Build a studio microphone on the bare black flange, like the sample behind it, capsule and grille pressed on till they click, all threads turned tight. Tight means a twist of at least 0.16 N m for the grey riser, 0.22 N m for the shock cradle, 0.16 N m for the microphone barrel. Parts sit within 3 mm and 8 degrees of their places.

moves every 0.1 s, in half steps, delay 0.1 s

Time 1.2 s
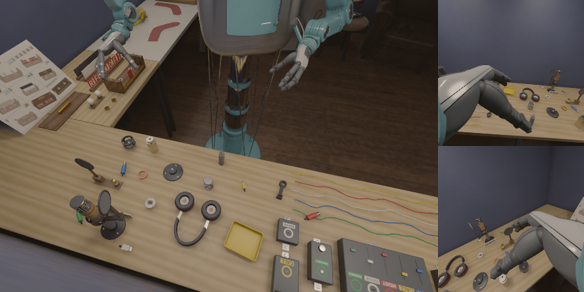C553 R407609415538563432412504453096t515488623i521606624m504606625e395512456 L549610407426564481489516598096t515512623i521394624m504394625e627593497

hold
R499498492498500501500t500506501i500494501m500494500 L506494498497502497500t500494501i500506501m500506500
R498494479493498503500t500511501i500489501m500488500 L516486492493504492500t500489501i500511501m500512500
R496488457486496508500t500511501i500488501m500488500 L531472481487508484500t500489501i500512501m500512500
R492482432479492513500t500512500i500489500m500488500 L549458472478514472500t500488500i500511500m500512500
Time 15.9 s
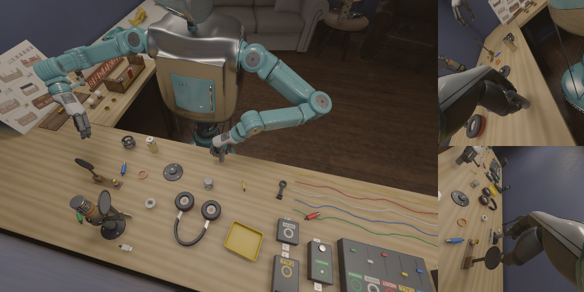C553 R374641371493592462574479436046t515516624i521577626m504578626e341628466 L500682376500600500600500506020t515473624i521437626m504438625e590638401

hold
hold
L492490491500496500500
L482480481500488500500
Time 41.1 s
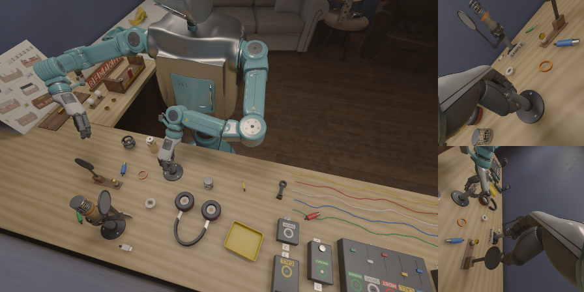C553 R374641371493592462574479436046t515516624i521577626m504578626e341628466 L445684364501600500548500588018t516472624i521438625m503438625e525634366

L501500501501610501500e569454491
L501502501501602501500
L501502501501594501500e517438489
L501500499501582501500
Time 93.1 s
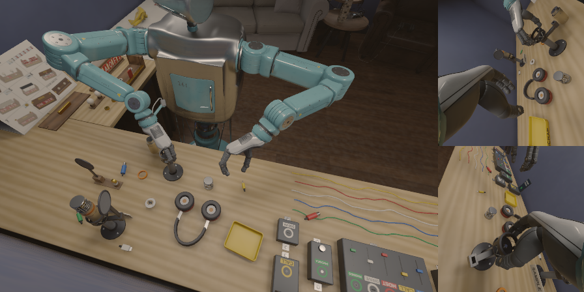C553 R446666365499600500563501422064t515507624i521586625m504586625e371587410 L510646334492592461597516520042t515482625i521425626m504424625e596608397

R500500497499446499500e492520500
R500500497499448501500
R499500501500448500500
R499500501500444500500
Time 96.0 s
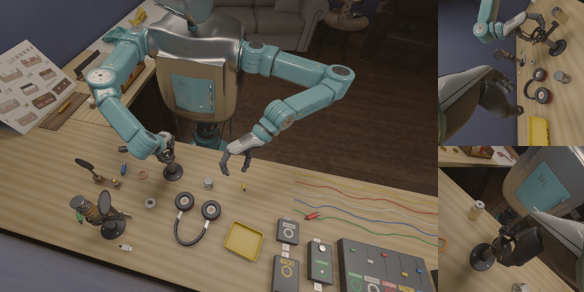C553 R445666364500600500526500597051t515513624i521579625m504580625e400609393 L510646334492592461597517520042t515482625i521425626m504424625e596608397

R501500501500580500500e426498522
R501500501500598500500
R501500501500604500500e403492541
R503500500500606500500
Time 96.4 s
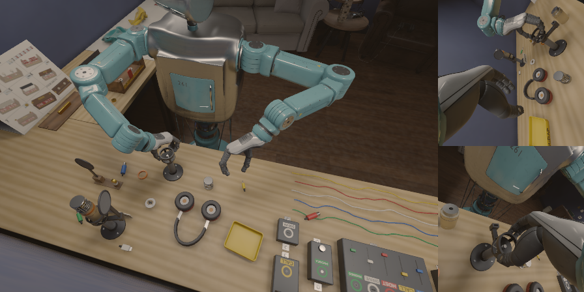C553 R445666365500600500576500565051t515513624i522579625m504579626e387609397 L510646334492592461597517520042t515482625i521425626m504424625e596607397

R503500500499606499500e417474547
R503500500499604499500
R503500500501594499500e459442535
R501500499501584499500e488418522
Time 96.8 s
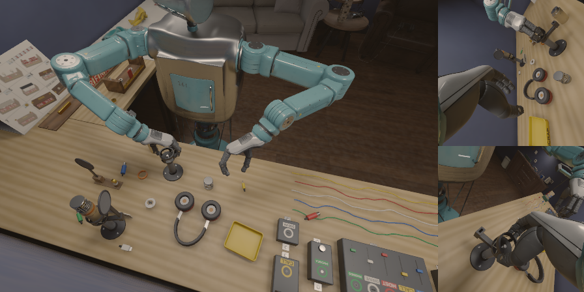C553 R446666365499600500600501495051t516513624i522578625m504579626e370604407 L510646334492592461597517520042t515482625i521425626m504424625e596608397

R501500499500572500500
R501500499499558499500
R501500499501550499500
R501500501501548499500e528452500
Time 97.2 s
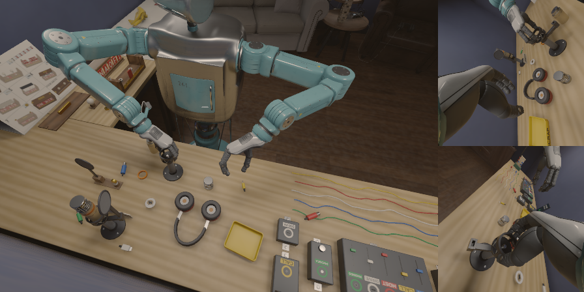C553 R446666364500600499586500449051t515513624i522578625m504579626e370586410 L510646334492592461597517520042t515482625i521425626m504424625e596608397

R501502501503548500500e500498500
R501502501501562501500e485542493
R501502499500582500500
R501500496499598499500e523536472
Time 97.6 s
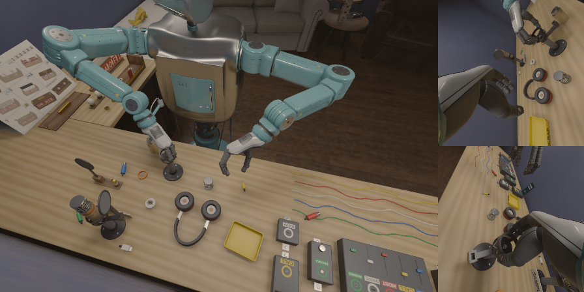C553 R446666364499600501558501419050t514513624i522578625m503579626e372584410 L510646334492592461597516520042t515482625i521425626m504424625e596608397

R501500496500604500500
R500500497500606500500e574508456
R499500496500608500500
R499500496500610500500e591512459
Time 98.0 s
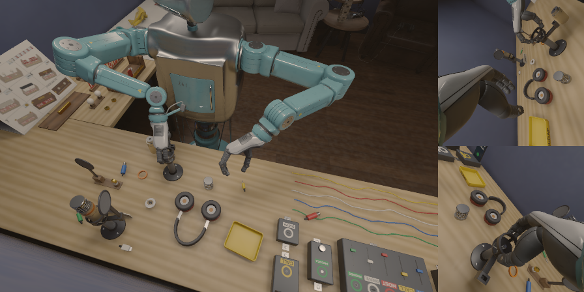C553 R446666364501600500488500401050t515513624i522578625m503579626e380589403 L510646334492592461597516520042t515482625i521425626m504424625e596608397

R499500499501608501500
R499500499501608501500
R499500499501608501500e571526478
R499500501501582501500
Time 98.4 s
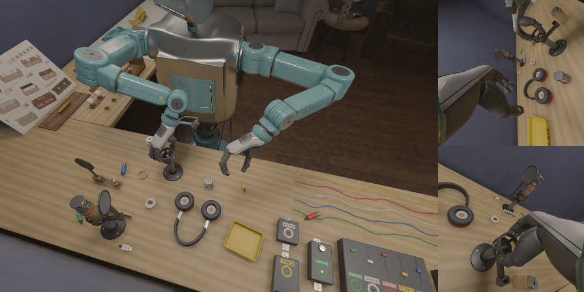C553 R446666363501600499421500438050t514513624i522578625m503579626e397593396 L510646334492592461597516520042t515482625i521425626m504424625e596608397

R501500501501540501500
hold
R501500501
Ri499492499
Rt501507499i499496499m500497499
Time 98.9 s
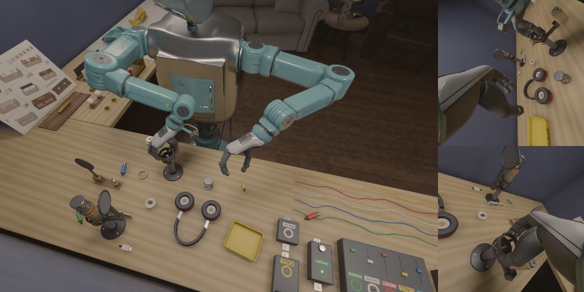C553 R446666363500600500408500462050t514513624i521578626m503579626e404595394 L510646334492592461597517520042t515482625i521425626m504424625e596608397

R500500500501498499500t499500500i501500500m500500501
R500500500501492499500t500499500i500501500m500501500
R501500501500484500500t500498500i500501500m500501500
R501500501500458500500t500498500i500502500m500502499
R501500499500422500500t500497500i500503500m500503500
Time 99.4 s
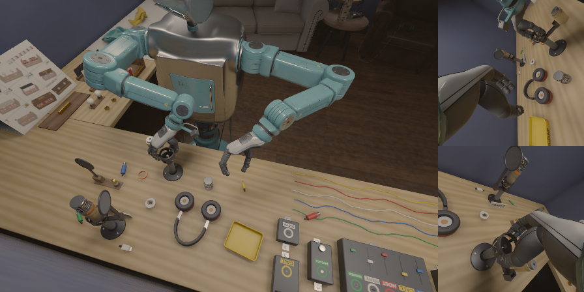C553 R446666363500600500410500456054t514511624i522580625m503581626e403595394 L510646334492592461597517520042t515482625i521425626m504424625e596608397

R500500500500398500500t500496500i500506500m501506500e430470523
R500500503500392500500m501504500
R503500503500392500500t501499500
R503500503500390500500e412492541
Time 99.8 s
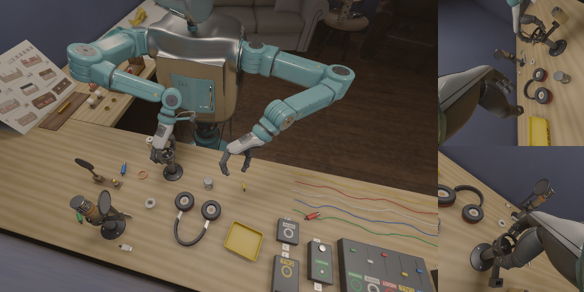C553 R446666363500600500457500410063t514508624i522586625m504586626e390590398 L510646334492592461597517520042t515482625i521425626m504424625e596608397

R500500503500390500500
R499500504500392497500e430486546
R499500501500406497500
R499498499501428499500
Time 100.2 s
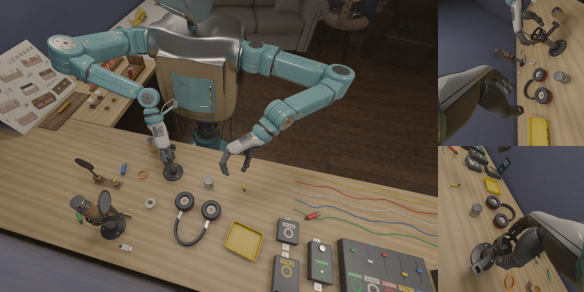C553 R447666364499600500535500406064t515507624i522586625m504586626e374588407 L510646334492592461597517520042t515482625i521425626m504424625e596607397

R500500500501444499500e504468510
R500500500500448500500
R499498499499450499500
R500498497499452499500e483532500
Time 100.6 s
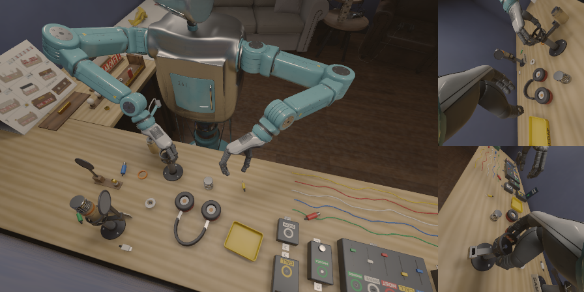C553 R446666365500600501574501432064t515507624i522586625m504586626e373582410 L510646334492592461597517520042t515482625i521425626m504424625e596607397

R499500499500452500500e465576498
R497502503500450500500
R499500501500448500500
R499502501499434501500
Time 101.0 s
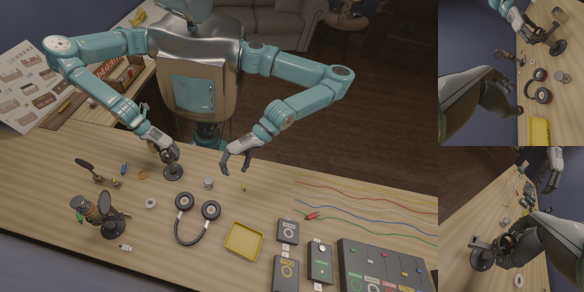C553 R446666364500600500592500462064t515507624i522586625m504586626e368593410 L510646334492592461597517520042t515482625i521425626m504424625e596608397

R499500501499416501500
R497500500500402500500
R497500500500394500500e568536456
R499502501500390500500
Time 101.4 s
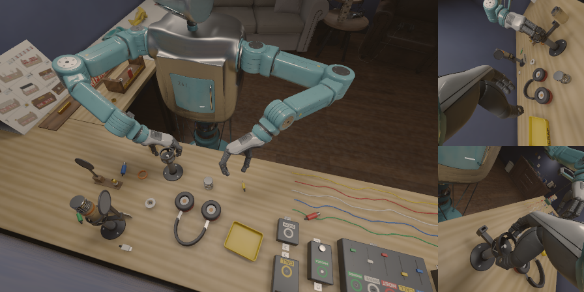C553 R446666365500600500598500518064t515507624i522586625m504586626e372607405 L510646334492592461597516520042t515482625i521425626m504424625e596608397

R500500500499390501500
R499502499499390501500e602502459
R497502497499390501500
R497500497499418501500
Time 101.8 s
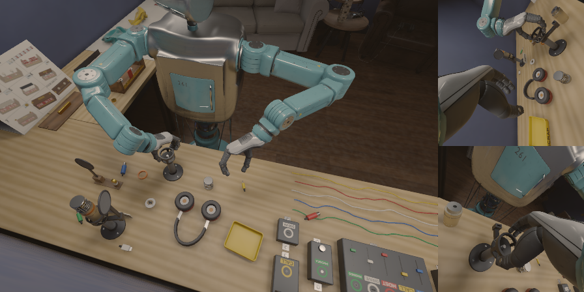C553 R446666365501600500555499583064t515507624i522586625m504586626e391610396 L510646334492592461597516520042t515482625i521425626m504424625e596608397

R499498499499462504500
R497500500499490504500
hold
Rt500502500m500499500
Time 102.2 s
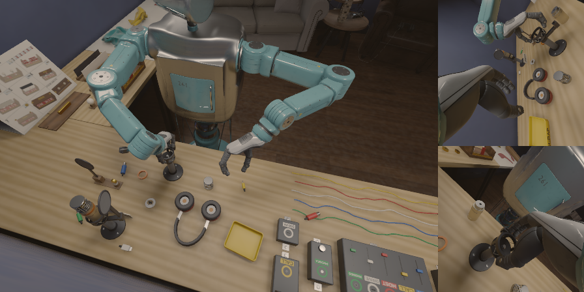C553 R445666365501600501521499598064t515507624i522586625m504586626e401610393 L510646334492592461597517520042t515482625i521425626m504424625e596608397

Rt500506500i499495500m500495500
hold
Rt500505500i500495500m500495500
Rt500499500i500495500m500495500
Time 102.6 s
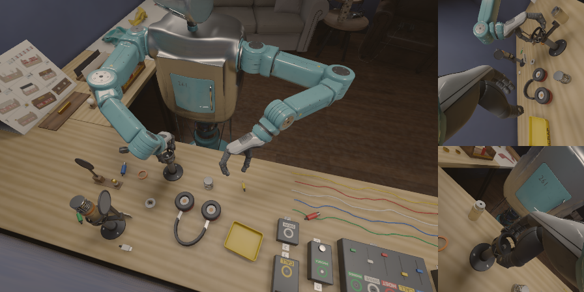C553 R445666364500600500521500598056t515511624i521582625m504582626e401610393 L510646334492592461597517520042t515482625i521425626m504424625e596608397

R500500500t500499500i500495500m500495500
Ri500499500m500499500
Rt500507500i500498500m500499499
Rt501513499i500495499m500497499
Rt501517499i500491499m500495499
Rt501515499
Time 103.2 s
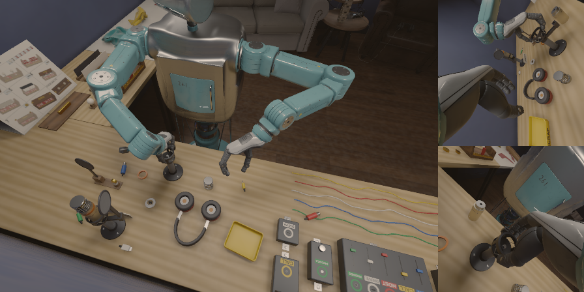C553 R445666364500600500521500598052t515513624i521579625m504579625e401610393 L510646334492592461597517520042t515482625i521425626m504424625e596608397

R500500500500514500500t501515498i500490499m500493499
R501500501500538500500e466496508
R500500503500566500500i499490499
R501500501500588500500
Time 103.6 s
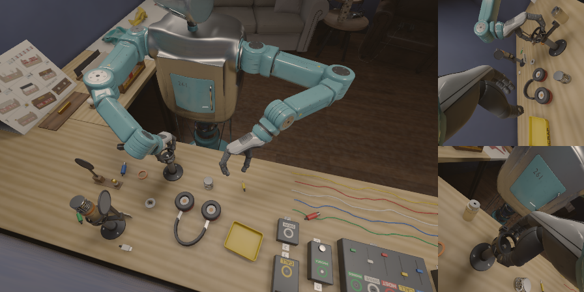C553 R445666364500600500539500592051t515513624i522578625m504578625e398610394 L510646334492592461597517520042t515482625i521425626m504424625e596608397

R501500501500602500500e405496534
R501500501499606499500
R501500501499606499500e412478547
R503500500501606499500
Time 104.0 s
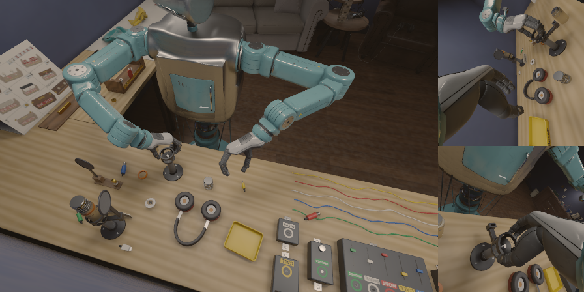C553 R446666365500600500591501542051t515513624i521578625m504578625e379609400 L510646334492592461597517520042t515482625i521425626m504424625e596608397

R503500500501600499500e443458542
R503500500500588500500e470434529
R503502500500580500500e494412520
R503500500500568500500
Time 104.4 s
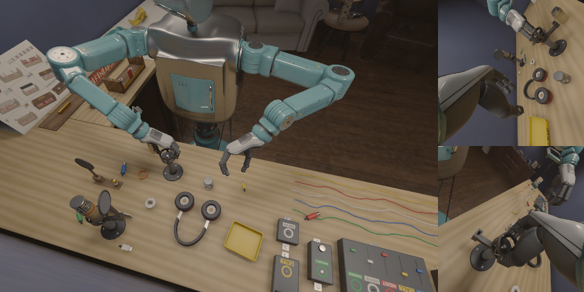C553 R446666364500600500597501474051t514512624i521578625m504578625e368599409 L510646334492592461597517520042t515482625i521425626m504424625e596608397

R503500500500556500500
R501502501500550500500e531440500
R501502501500550500500e513482499
R501502501501560501500t503516498m501495499e489534494
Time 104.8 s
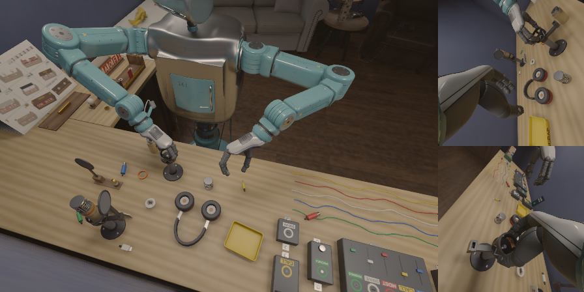C553 R446666364500600500578500438051t513512624i521578625m504578626e372583410 L510646334492592461597517520042t515482625i521425626m504424625e596608397

R501502499501578501500
R501502496500592500500
R503502497500602500500t505515499e547520462
R503500497500606500500
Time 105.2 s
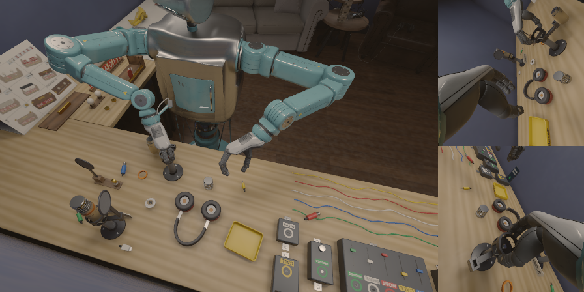C553 R446666364501600501531500405051t513513624i521578625m504579626e372589408 L510646334492592461597516520042t515482625i521425626m504424625e596608397

R501502496500608503500e587510451
R501502496500608503500
R500500497501608501500e587516463
R500500497501608501500
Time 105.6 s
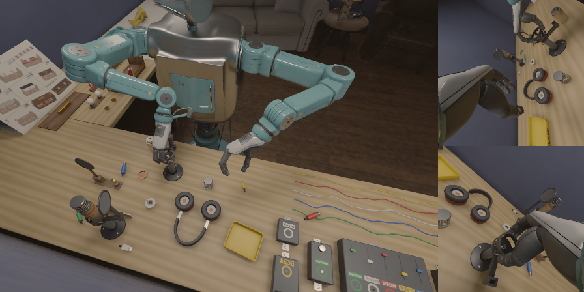C553 R446666363501600500455500410051t514513624i521578625m504579625e387592399 L510646334492592461597516520042t515482625i521425626m504424625e596608397

R500502497501608501500e577526475
R501500499501590501500
R503500500501550501500
R503500500501518501500
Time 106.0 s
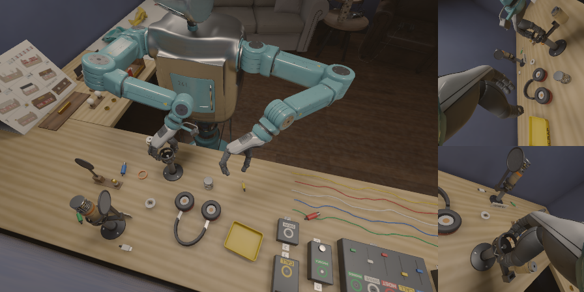C553 R446666363500600500409500458051t514513625i521578625m504579626e402596394 L510646334492592461597516520042t515482625i521425626m504424625e596608397

R501500499500504500500
hold
Rt502510499i500495499m500496499
Rt500502500i500499500m500499500
Rt500499500i500501500m500501500
Rt500498500i500501500m500502500
Rt501498500i500502500m500502500
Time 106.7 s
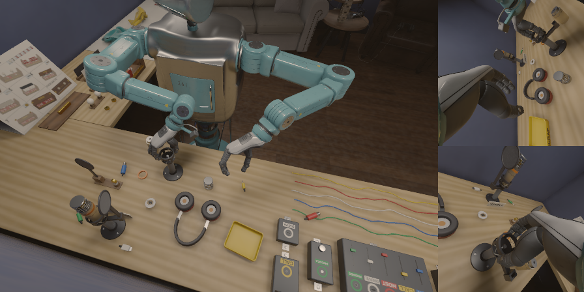C553 R446666363500600499408500461053t514511625i521579626m504580626e403597394 L510646334492592461597517520042t515482625i521425626m504424625e596608397

Rt501498500i500503500m500502500
Rt501496500i500506500m500506500
Rt500497500m500505500
Ri500503500
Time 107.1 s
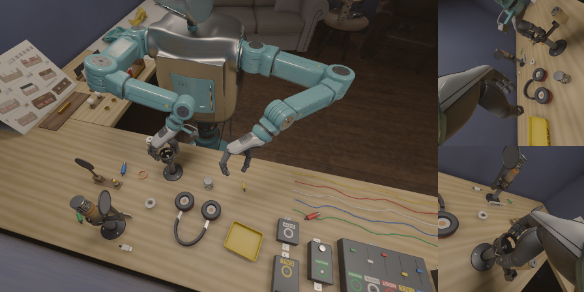C553 R446666363500600500408500461059t515509625i521583626m504583626e403597394 L510646334492592461597517520042t515482625i521425626m504424625e596608397

hold
R501498501500494500500t501500500
R500490500500476500500
R500480500500456500500
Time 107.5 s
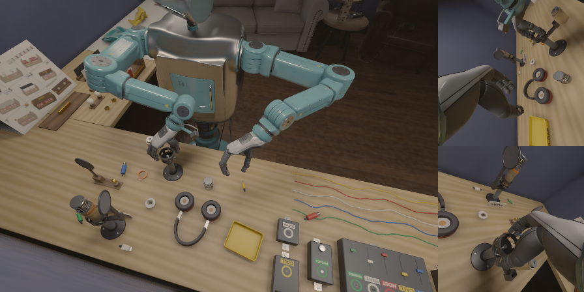C553 R446666363500600500408500460064t515507625i521586626m504586626e403597394 L510646334492592461597517520042t515482625i521425626m504424625e596608397

R501476504500434500500
R503478509500416500500e440466522
R505486517500406500500e432470528
R507494524500402500500e428480532
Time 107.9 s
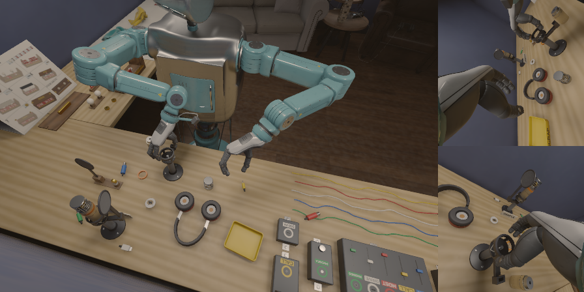C553 R446662364500600500435500424064t515507625i521586626m504586626e394591397 L510646334492592461597517520042t515482625i521425626m504424625e596608397

R510500527500400500500e423490536
R510500527501400499500e417498541
R510500527501400499500e423500544
R508500526500400500500e436498543
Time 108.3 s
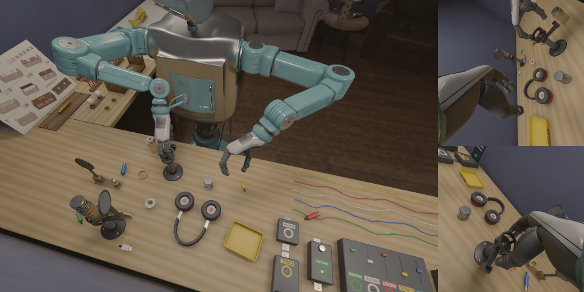C553 R448661369500600500503500400064t515507625i521586626m504586626e379588404 L510646334492592461597517520042t515482625i521425626m504424625e596608397

R510500524500400500500e450492540 Le499498499
R508500523501406499500e471480531
R508500520501420499500e493468518
R505498514501432499500
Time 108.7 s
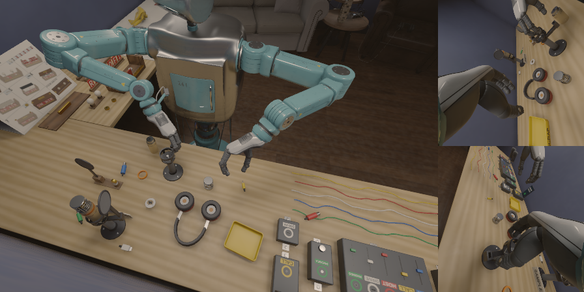C553 R450661375499600500569501427064t515507625i521586626m504586626e368586412 L510646334492592461597517520042t515482625i521425626m504424625e596608397

R507502513500434500500e496512499
R507512513499434499500
R505526514500440497500
R504546510500464500500
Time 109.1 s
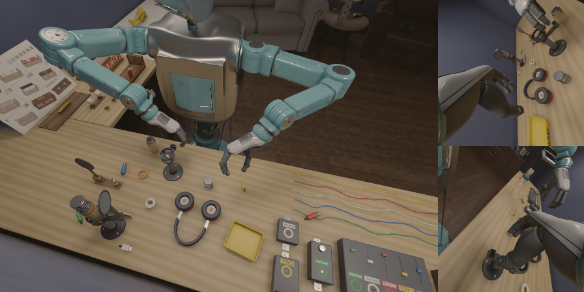C553 R452662378500600500595500468064t515507625i521586626m504586626e367588412 L510646334492592461597517520042t515482625i521425626m504424625e596607397

R501558504500486500500
R506554500500500500500
R507542499500504500500e513506487
R511522497499506501500e514492489
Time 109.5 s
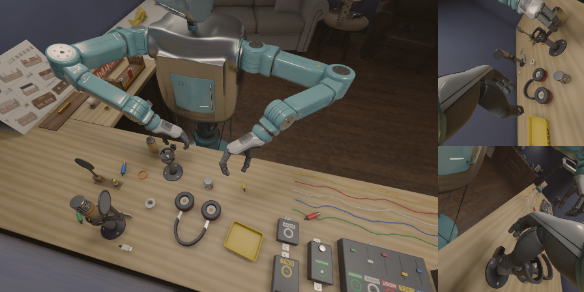C553 R452672380501600500599500483064t515507625i521586626m504586626e368598409 L510646334492592461597517520042t515482625i521425626m504424625e596607397

R510506496500506500500e510492493
R507500499500504500500e507492496
R500498500e499494501
R496492501
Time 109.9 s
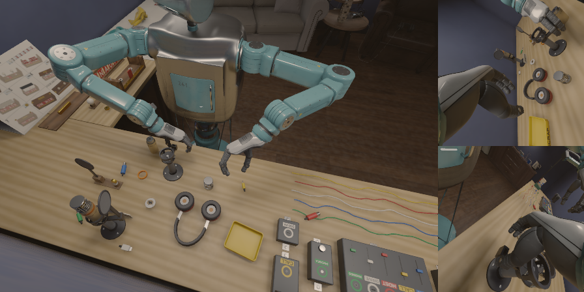C553 R454675379500600500598500480064t515507625i521586626m504586626e370597407 L510646334492592461597517520042t515482625i521425626m504424625e596607397

R494482500
R496460501
R496444499500496500500
R496442493500486500500
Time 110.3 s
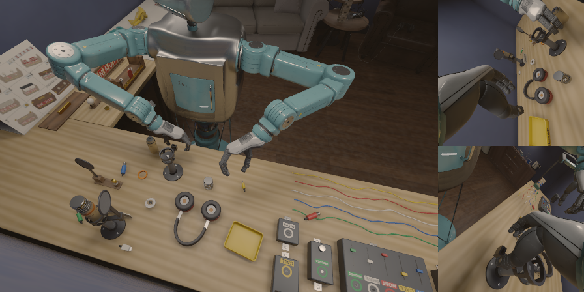C553 R453671379500600500598500480064t515507625i521586626m504586626e369595409 L510646334492592461597517520042t515482625i521425626m504424625e596607397

R492454486500468500500
R488474476501442501500
R483490469500420500500e534548466
R483498466500410500500
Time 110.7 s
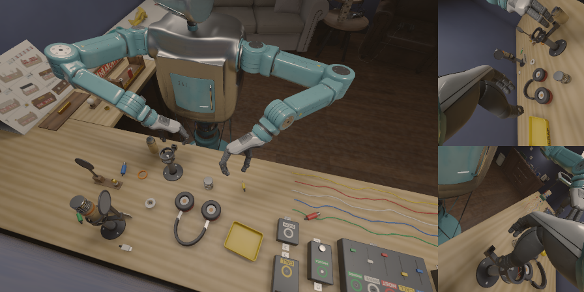C553 R451661376500600500600500503064t515507625i521586626m504586626e368599409 L510646334492592461597517520042t515482625i521425626m504424625e596607397

R482500464499406499500
R481502466500404500500
R481504466499406501500e594510456
R485512470499412501500e594504464
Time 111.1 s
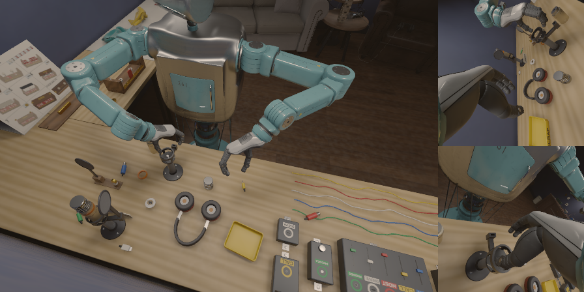C553 R448661369501600501576499565064t515507625i521586626m504586626e382607399 L510646334492592461597516520042t515482625i521425626m504424625e596607397

R488520479497422503500e584506474
R493526490497440503500e562510484
R497524497497460503500e538508491
R499516499499480501500
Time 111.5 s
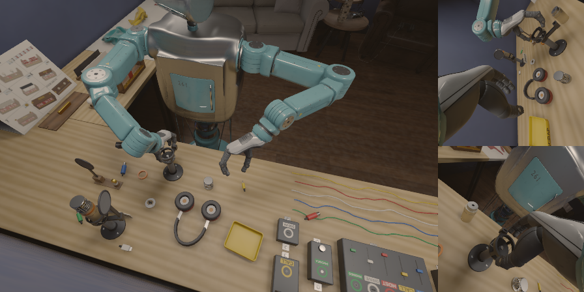C553 R445664365501600501530499595064t515507625i521586626m504586626e398609394 L510646334492592461597517520042t515482625i521425626m504424625e596607397

hold
hold
hold
Rt500503500i500497500m500496500
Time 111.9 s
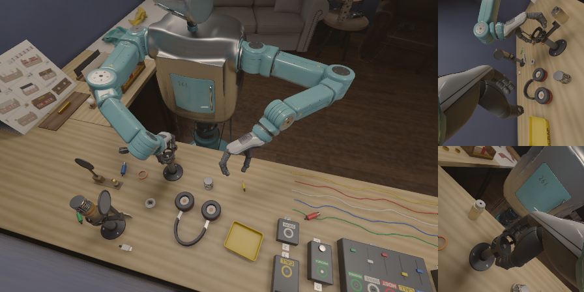C553 R445666364501600500521499598064t515507625i521586626m504586626e401609393 L510646334492592461597517520042t515482625i521425626m504424625e596608397

Rt500504500i500496500m500495500
Rt500504500i500495500m500495500
Rt500504500i500495500m500495500
Rt500499500i500495500m500494500
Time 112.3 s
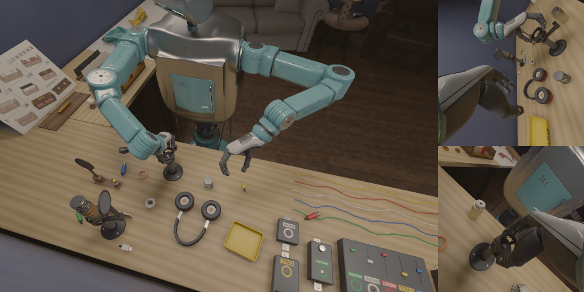C553 R445666364501600500522500598057t516510625i521582626m504582626e401609393 L510646334492592461597517520042t515482625i521425626m504424625e596608397

Ri500495500m500494500
Rt500501500i500499500m500499500
Rt500510499i500495499m500498499
Rt500517498i500491498m500496498
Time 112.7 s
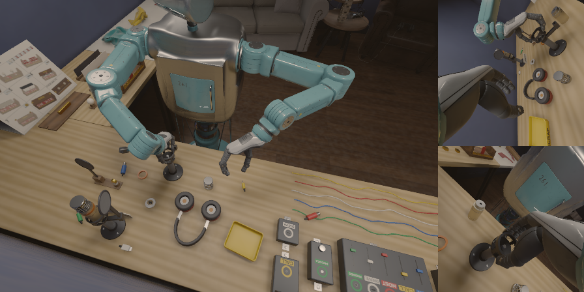C553 R445666365501600500522500598054t515509625i521578626m504578626e401609393 L510646334492592461597517520042t515482625i521425626m504424625e596608397

Rt501519498i500488498m500493498
R500500500500504500500
R500500500500524500500t501519497i499486498m501491498
R501500501500552500500
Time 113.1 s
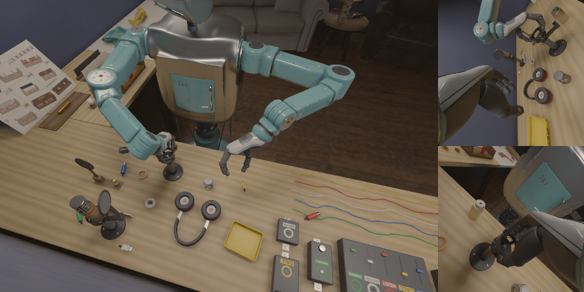C553 R445666364501600500523500597050t515512624i522578625m504578625e400609393 L510646334492592461597517520042t515482625i521425626m504424625e596608397

R501500501500580500500i499487498e428498520
R501500501500600500500
R501500501500610500500e401492541
R503500500501614499500
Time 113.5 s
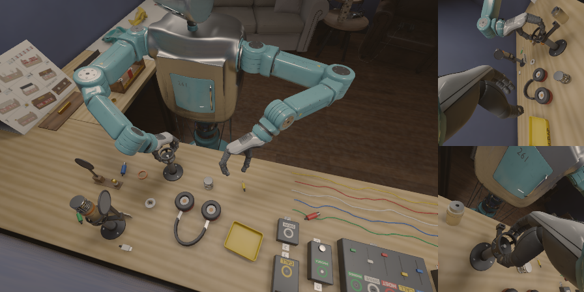C553 R446666365500600499569501573050t515512624i521577625m504577625e387609397 L510646334492592461597517520042t515482625i521425626m504424625e596607397

R503500500501614499500t503520497e416470549
R503500500500608500500
R503500500500592500500e463436534
R503500500499576499500e490424521
